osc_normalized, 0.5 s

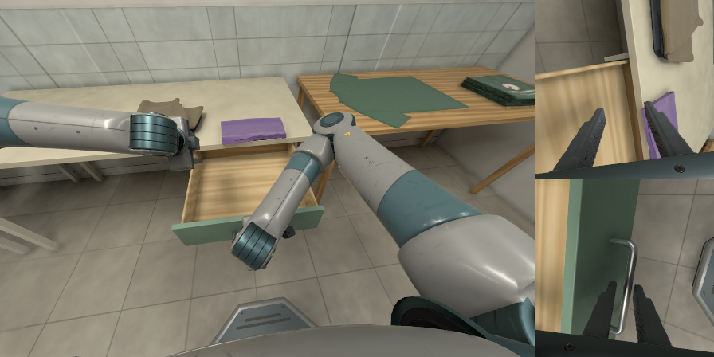R 387 -2 727, 45 0 -89, -89 -1 -45, 26. L 627 161 923, 71 0 -71, 71 0 71, 60. Base. Head -8 48. Camera 133 -10 1305, 66 -9 -75, -14 -99 0

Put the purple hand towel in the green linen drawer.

[-0.043, -0.003, 0.132, 0.011, 0.096, -0.002, 0.55, 0.000, 0.000, 0.000, 0.000, 0.000, 0.000, 0.07, 0.000, 0.000, 0.000, 0.000, 0.000]
